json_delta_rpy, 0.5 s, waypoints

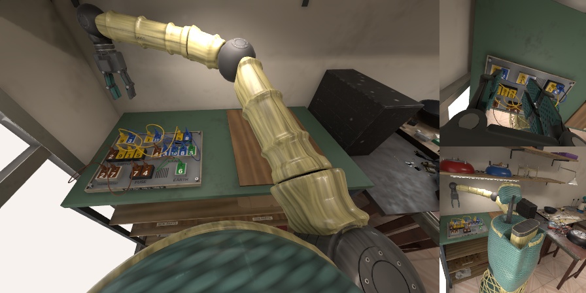R 822 121 237, -14 4 -99, -31 -95 0, 50. Base. Head -22 46. Camera 125 -30 527, 64 -26 -72, -38 -93 0

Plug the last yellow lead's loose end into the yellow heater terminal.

{"arm": {"position": {"x": -21.1, "y": -58.3, "z": 34.3}, "rotation": {"roll": -2.7, "pitch": -8.2, "yaw": 0.2}}, "head": {"pan": 0.1, "tilt": 0.0}}
